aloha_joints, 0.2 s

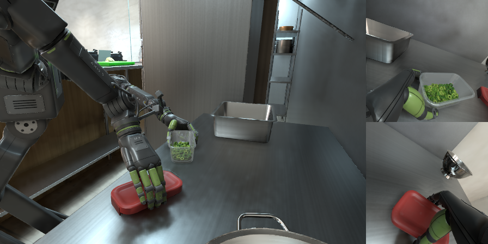R joints -15 122 -23 123 56 -59 130, 332 -523 921, 1 0 -100, 27 -96 0, 96, tips 15 -14 122, 21 104 125, 4 103 125, -12 104 122, -28 102 103. L joints 72 -6 -94 58 -99 17 -119, 514 -283 923, -28 -76 -58, -94 35 0, 71, tips 15 -5 125, 24 -91 125, 6 -90 125, -10 -43 56, -22 -42 51. Torso joints 425. Camera 234 -978 1235, 36 88 -30, 93 -38 1
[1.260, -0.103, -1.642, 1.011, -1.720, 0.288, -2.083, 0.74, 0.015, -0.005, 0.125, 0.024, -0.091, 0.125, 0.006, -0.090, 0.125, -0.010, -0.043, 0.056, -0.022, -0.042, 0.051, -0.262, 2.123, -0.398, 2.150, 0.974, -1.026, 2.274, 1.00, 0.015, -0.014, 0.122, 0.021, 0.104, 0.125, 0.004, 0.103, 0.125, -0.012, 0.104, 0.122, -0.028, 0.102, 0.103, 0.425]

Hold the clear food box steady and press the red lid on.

[1.260, -0.103, -1.642, 1.012, -1.721, 0.288, -2.083, 0.59, 0.015, -0.016, 0.125, 0.023, -0.086, 0.126, 0.006, -0.086, 0.124, -0.010, -0.044, 0.055, -0.021, -0.041, 0.051, -0.262, 2.123, -0.399, 2.150, 0.974, -1.025, 2.273, 0.88, 0.016, -0.010, 0.124, 0.021, 0.104, 0.125, 0.004, 0.097, 0.125, -0.012, 0.098, 0.121, -0.028, 0.104, 0.103, 0.425]
